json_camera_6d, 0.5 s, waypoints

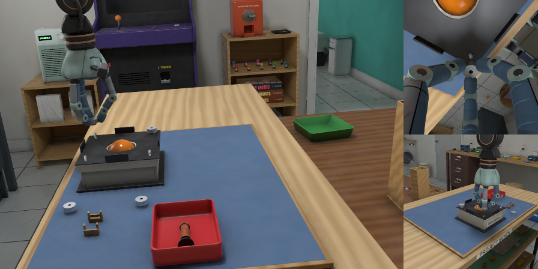R -237 -38 924, 6 94 35, -99 10 -10, 16, tips 0 -15 146, 14 8 146, -14 8 146. Base. Camera 388, -6 -94 -35
{"arm": {"position": [-0.237, -0.038, 0.924], "rotation": [0.125, 0.340, -0.932, -0.990, 0.099, -0.097], "gripper": 0.016, "thumb": [0.000, -0.015, 0.146], "index": [0.014, 0.008, 0.146], "middle": [-0.014, 0.008, 0.146]}, "base": [0.000, 0.000, 0.000]}

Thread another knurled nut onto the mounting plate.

{"arm": {"position": [-0.236, -0.022, 0.928], "rotation": [0.123, 0.340, -0.932, -0.991, 0.098, -0.095], "gripper": 0.001, "thumb": [0.000, -0.008, 0.143], "index": [0.005, 0.003, 0.141], "middle": [-0.004, 0.002, 0.141]}, "base": [0.000, 0.000, 0.000]}
